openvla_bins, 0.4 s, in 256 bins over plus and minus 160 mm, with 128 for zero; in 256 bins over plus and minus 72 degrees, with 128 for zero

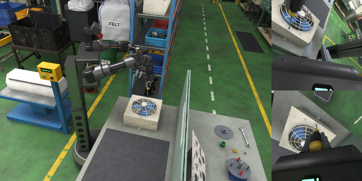R 122 -48 1920, -4 80 60, 84 -30 45, 29. L 21 -147 2013, -32 89 -32, -88 -40 -24, 30. Base. Camera 1363, 4 -80 -60

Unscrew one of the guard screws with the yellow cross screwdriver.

127 129 127 125 198 180 0 128 128 128 128 128 128 69 128 128 128
